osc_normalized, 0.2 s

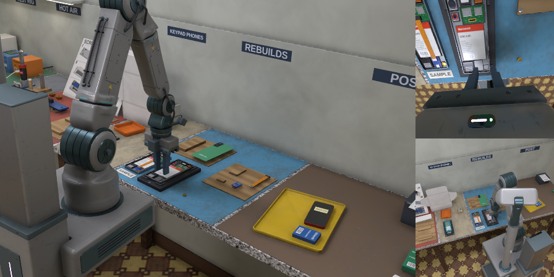R 368 1 61, 0 -1 -100, -14 -99 1, 28. Base. Camera -716 -830 771, 78 48 -40, 53 -85 3

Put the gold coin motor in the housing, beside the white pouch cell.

[-0.036, -0.276, 0.002, 0.000, 0.000, 0.000, 0.49, 0.000, 0.000, 0.000]
